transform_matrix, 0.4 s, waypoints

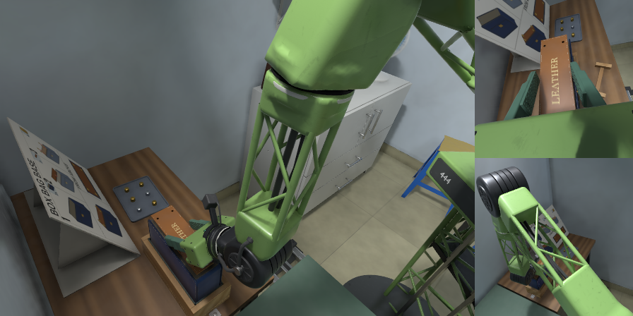R 850 18 167, 58 -59 -56, -73 -68 -4, 58. Base. Camera 810 444 730, -13 -77 -62, -99 8 9
matrix: 0.353 -0.733 0.581 0.850 -0.433 -0.679 -0.593 0.018 0.829 -0.042 -0.557 0.167; gripper: 0.058
base: 0.000 0.000 0.000

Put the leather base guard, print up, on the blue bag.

matrix: 0.350 -0.739 0.576 0.850 -0.436 -0.672 -0.598 0.017 0.829 -0.042 -0.558 0.164; gripper: 0.050
